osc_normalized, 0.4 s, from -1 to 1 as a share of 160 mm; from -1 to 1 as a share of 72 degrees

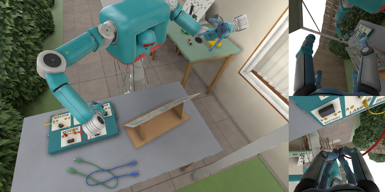R 211 -503 209, -72 42 -55, -65 -13 75, 1, tips 0 -2 120, 13 0 121, 0 13 121, -6 0 122. L 455 89 491, -28 -96 -7, -86 28 -42, 126, tips 0 73 123, 73 0 123, 0 -73 123, -73 0 123. Base. Camera 683 -640 880, -40 44 -80, 71 70 3

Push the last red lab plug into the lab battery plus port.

[-0.167, 0.242, -0.040, -0.356, -0.007, 0.224, 1.00, 0.000, 0.000, 0.000, 0.000, 0.000, 0.000, 0.000, 0.000, 0.000, 0.000, 0.000, 0.000, 0.000, 0.000, 0.000, 0.000, 0.000, 0.000, -1.00, 0.000, 0.000, 0.000, 0.000, 0.000, 0.000, 0.000, 0.000, 0.000, 0.000, 0.000, 0.000, 0.000, 0.000, 0.000]
